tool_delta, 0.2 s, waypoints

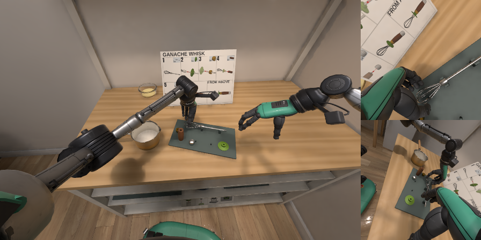R 279 378 303, -2 100 -5, -92 0 38, 96, tips 15 -12 123, 21 106 124, 4 106 125, -13 107 122, -28 104 102. L 43 470 443, -8 95 -31, -23 -32 -92, 45, tips 15 -17 124, 21 -77 126, 4 -77 125, -12 -77 122, -28 -80 109. Base. Head 9 41. Camera 521, -1 72 69, 100 1 0

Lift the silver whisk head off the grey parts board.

R500500500 L500496511500500500501t500500500m500500500r500500500l500499500 B500500500
